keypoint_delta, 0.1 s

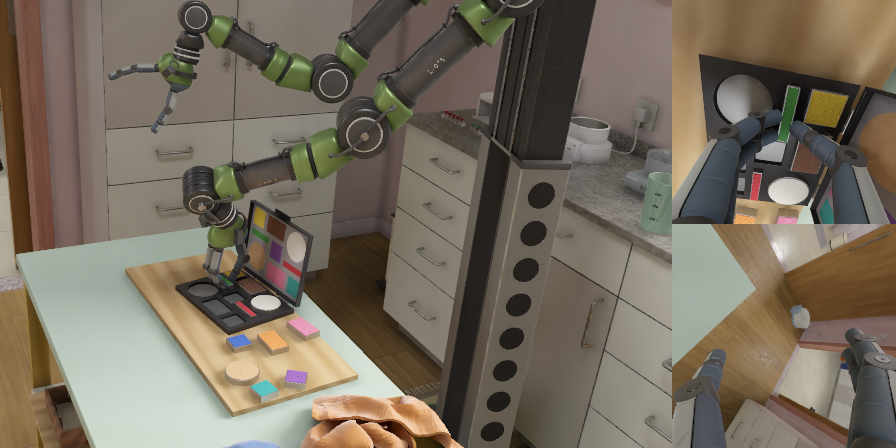R -413 531 1766, -76 64 -14, -65 -75 11, 126, tips 0 -75 146, 12 74 147, -12 74 147. L -165 832 1505, 0 100 0, 71 0 70, 9, tips 0 15 144, 12 -10 147, -12 -12 146. Camera 871, 4 41 91, 100 -9 0

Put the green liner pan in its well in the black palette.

R500500500i500500500m500500500 L501502500503499503497499497t500502500i500499500
